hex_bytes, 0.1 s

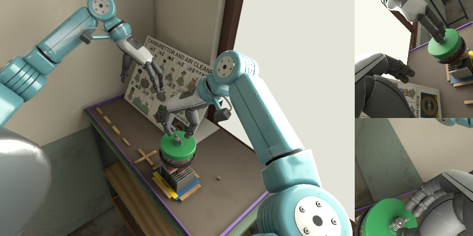R 20 402 425, 0 100 1, -93 0 36, 28, tips 15 25 124, 24 68 125, 6 68 125. L -96 355 580, 0 100 1, -94 0 35, 96, tips 15 12 123, 24 -106 124, 6 -106 125. Base. Camera 620, 2 64 77, 100 -4 0

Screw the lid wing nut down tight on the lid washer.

7FC80580180C7FB59BB40800800800800800800800800800800800800800800800001800800800800800800800800800800800800
